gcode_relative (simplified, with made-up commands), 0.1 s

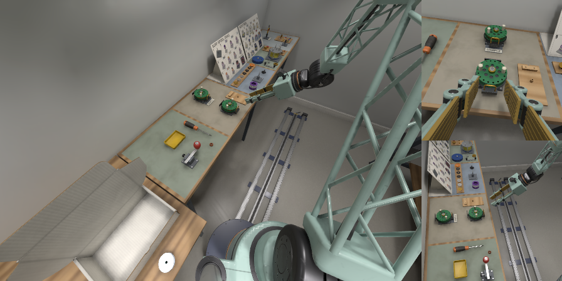R 784 64 167, 32 67 -67, 90 -44 -1, 52. Base. Camera 52 219 725, 57 7 -82, 12 -99 0

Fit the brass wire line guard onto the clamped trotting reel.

M2
